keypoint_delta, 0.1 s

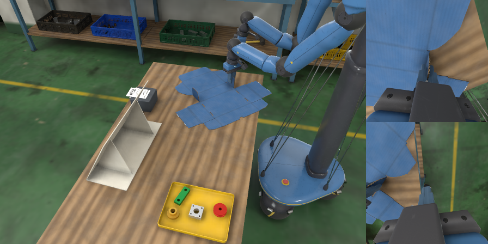R 296 916 1571, -14 99 3, 16 0 99, 0. L 241 987 1389, 1 100 0, 87 0 49, 7. Base. Camera 1027, -3 69 73, 100 4 0

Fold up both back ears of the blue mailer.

R500500500 L476499510493501500508501501 B500500500
